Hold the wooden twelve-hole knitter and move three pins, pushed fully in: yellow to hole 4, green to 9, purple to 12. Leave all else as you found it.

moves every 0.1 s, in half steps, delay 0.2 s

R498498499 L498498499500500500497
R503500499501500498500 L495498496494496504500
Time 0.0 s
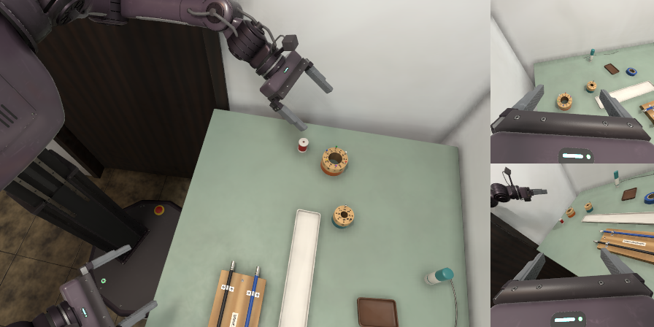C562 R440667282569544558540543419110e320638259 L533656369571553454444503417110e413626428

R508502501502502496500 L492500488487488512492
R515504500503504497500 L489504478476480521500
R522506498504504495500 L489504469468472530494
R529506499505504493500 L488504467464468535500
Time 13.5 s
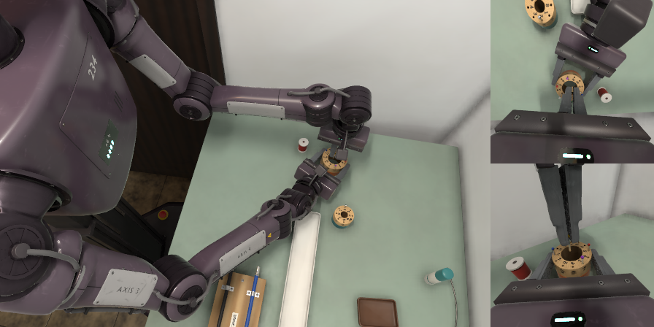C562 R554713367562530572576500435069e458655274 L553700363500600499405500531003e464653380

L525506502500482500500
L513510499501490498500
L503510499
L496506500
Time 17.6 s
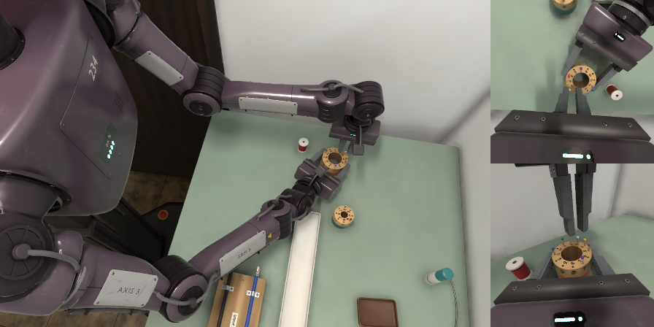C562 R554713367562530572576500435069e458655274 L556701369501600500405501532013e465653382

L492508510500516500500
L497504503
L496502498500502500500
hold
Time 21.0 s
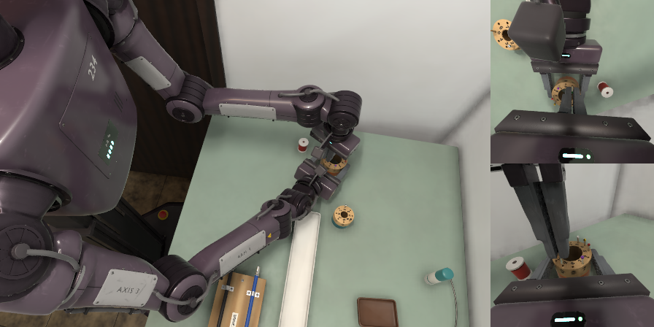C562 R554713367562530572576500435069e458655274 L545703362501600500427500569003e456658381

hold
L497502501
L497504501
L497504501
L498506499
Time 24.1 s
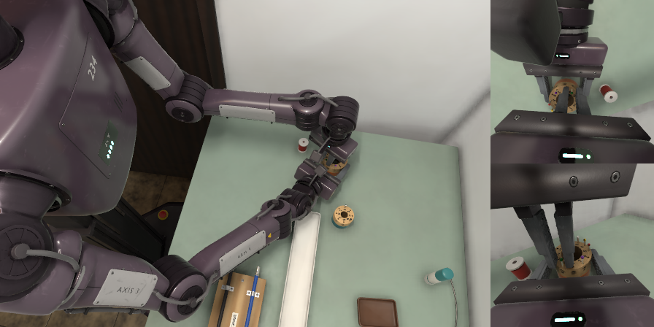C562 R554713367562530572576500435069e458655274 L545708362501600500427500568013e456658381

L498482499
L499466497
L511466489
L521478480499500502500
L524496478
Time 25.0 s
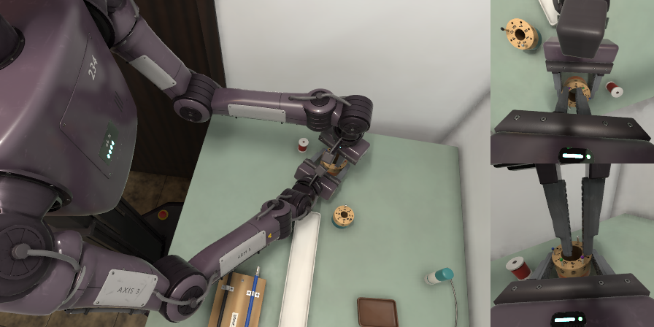C562 R554713367562530572576500435069e458655274 L551703358500600500427500568013e463654379

hold
L498508499
L499518497499498497500
L499518497
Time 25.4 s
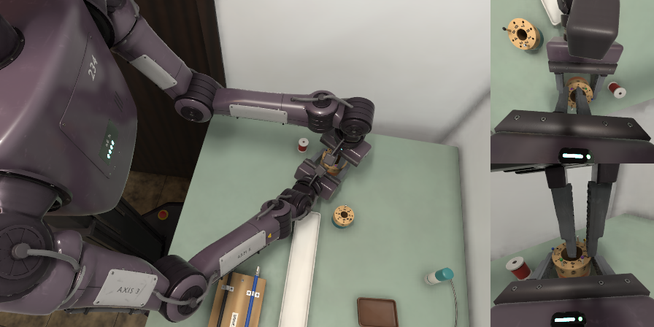C562 R554713367562530572576500435069e458655274 L551703358500600500427500568013e463654379

L498512499
L497506501
hold
hold
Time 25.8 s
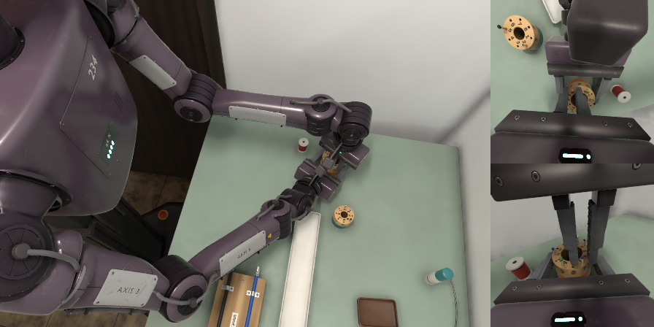C562 R554713367562530572576500435069e458655274 L551707357501600499427501568013e462655379

L498498499500500500487
hold
hold
hold
hold
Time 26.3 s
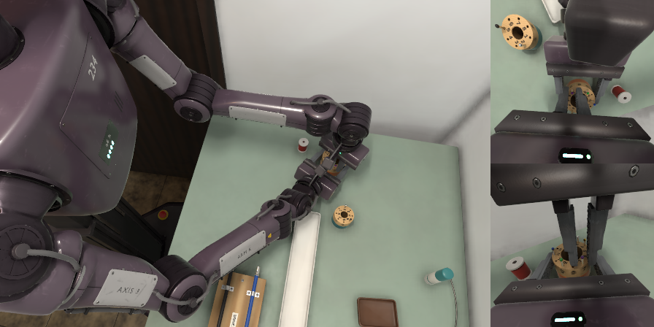C562 R554713367562530572576500435069e458655274 L551707357501600499427501568005e462655379

hold
L498496499
L498490499
L498480499
L498472499
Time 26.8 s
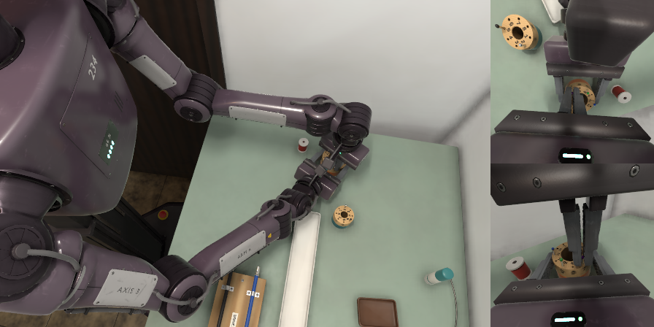C562 R554713367562531572576500435069e458655274 L551707357501600499427501568003e462655379

L497470501
L495476511500502500500
L495486524500504500500
L495492543500508500500
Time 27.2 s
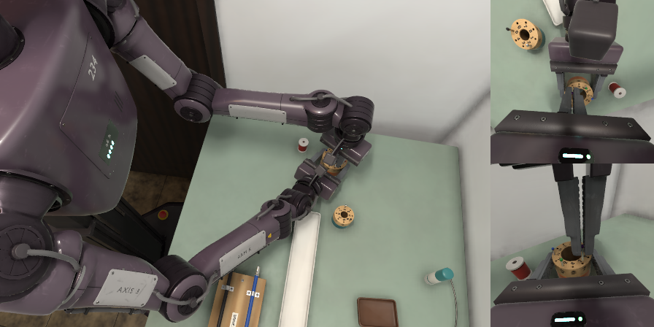C562 R554713367562530572576500435069e458655274 L551701358501600499427501568003e462655379

L494494558500510500500
L491500553500508500500
L490508539502506501500
L494512521502504501500
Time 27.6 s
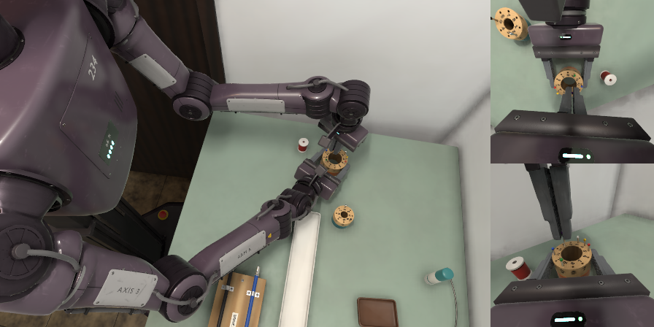C562 R554713367562530572576500435069e458655274 L550700369501600499431502573003e460656382

L498512506
L498508499
hold
hold
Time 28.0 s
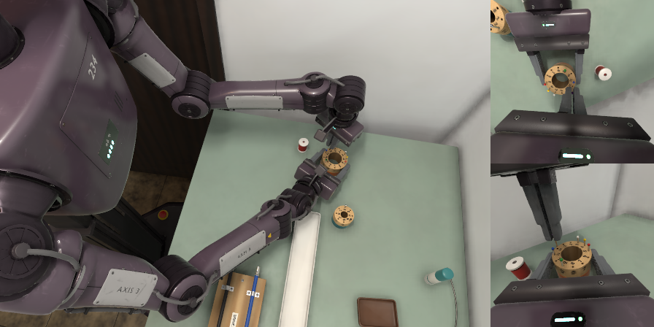C562 R554713367562530572576500435069e458655274 L549703372501600500433501574003e459657383

hold
L497500501
L497502501
L497504501
L498506499
L498508499
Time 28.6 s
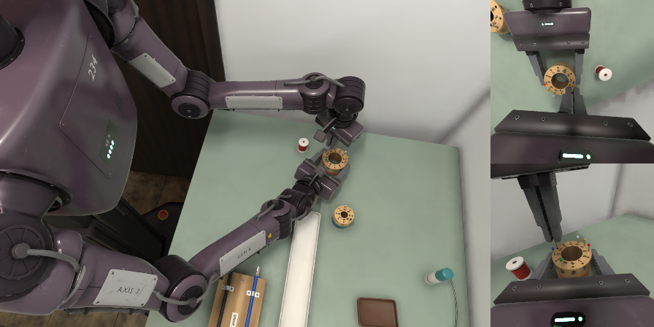C562 R554713367562530572576500435069e458655274 L549704372501600500433501574003e459657383

L498508499
hold
hold
hold
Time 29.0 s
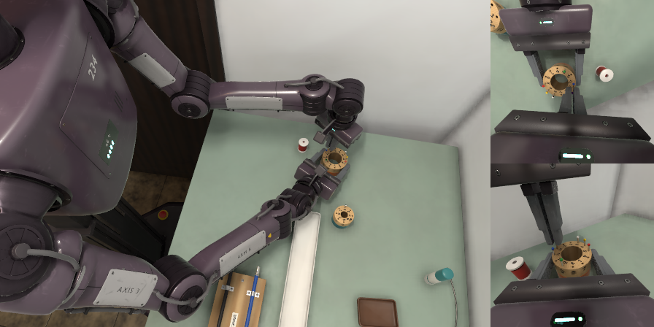C562 R554713367562530572576500435069e458655274 L549705372501600500433501574003e459657383

L498502499
L498506499
L498512499
L498516499
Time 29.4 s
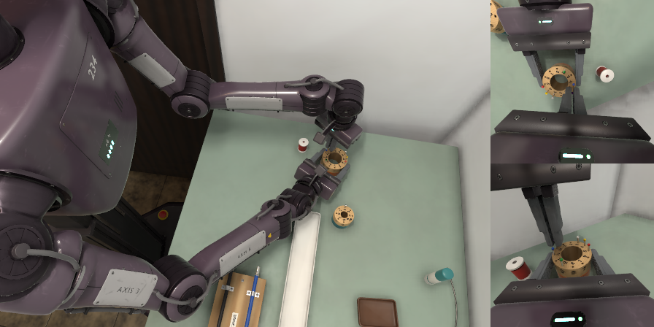C562 R554713367562530572576500435069e458655274 L549706372501600500433501574003e459657383

L498514499
hold
hold
L497504501
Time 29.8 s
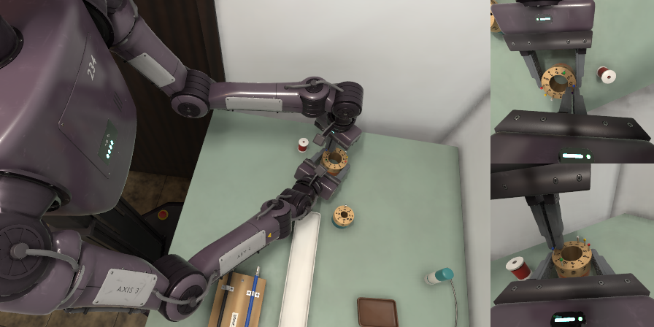C562 R554713367562530572576500435069e458655274 L549708372501600500433501574003e459657383

L497502501500500500510
hold
hold
hold
L498494499
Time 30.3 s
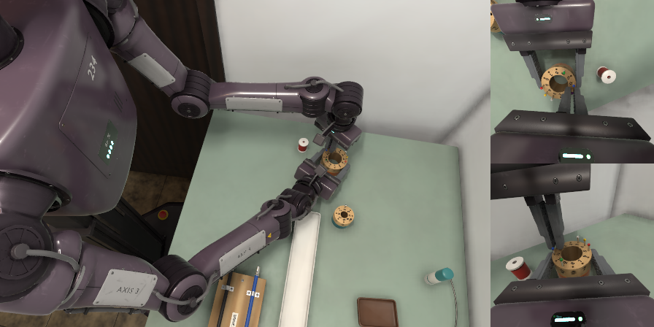C562 R554713367562530572576500435069e458655274 L549708372501600500433501574013e459657383

L496480498
L498466499499500497500
L498458499497500490500
L497456501497500481537
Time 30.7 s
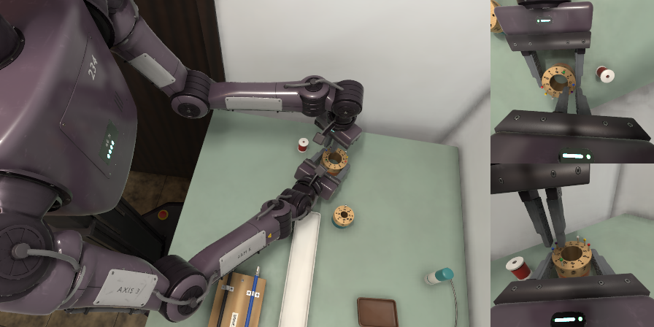C562 R554713367562530572576500435069e458655274 L549704372502600499433501574013e458657383

L492450503495500474500
L484444507494500467500
L471446512493500465500
L462452515492500467500
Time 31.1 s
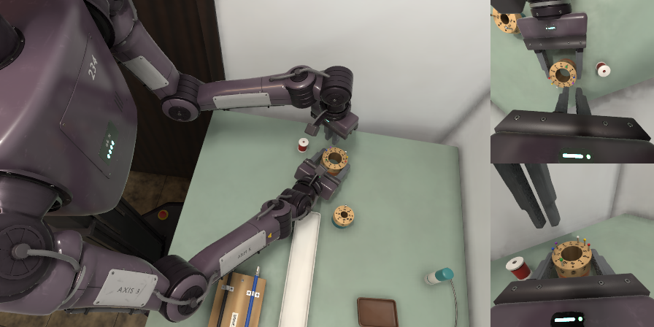C562 R554713367562530572576500435069e458655274 L548693373521598496434517574013e448661383

L462462515494500472500
L468476511498500480500
L482488508
L495496502499500497500
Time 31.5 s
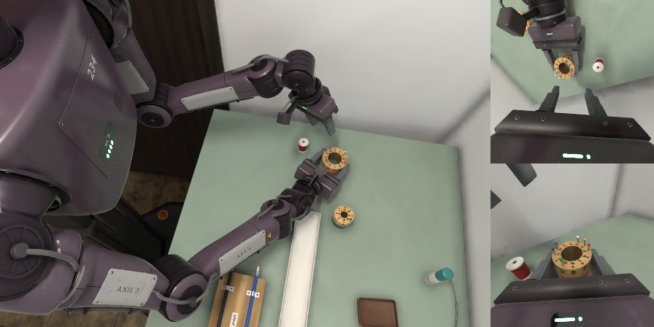C562 R554713367562530572576500435069e458655274 L540685376541591492440533573050e432665382

hold
hold
hold
hold
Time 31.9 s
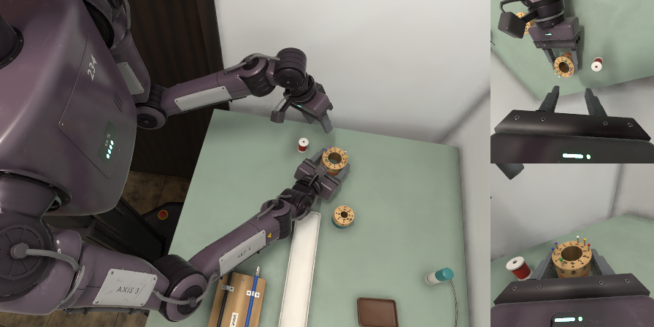C562 R554713367562530572576500435069e458655274 L539685376542590492440534572050e431665382

hold
L499500497
hold
hold
hold
R500500500500500500527
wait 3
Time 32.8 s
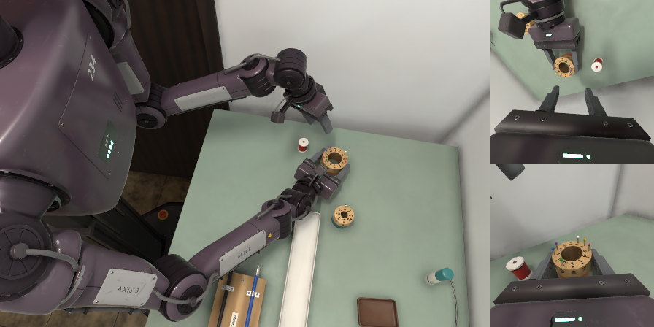C562 R554713367562530573576500435069e458655274 L540685376542590492440534572050e431665382

hold
hold
L496498498
hold
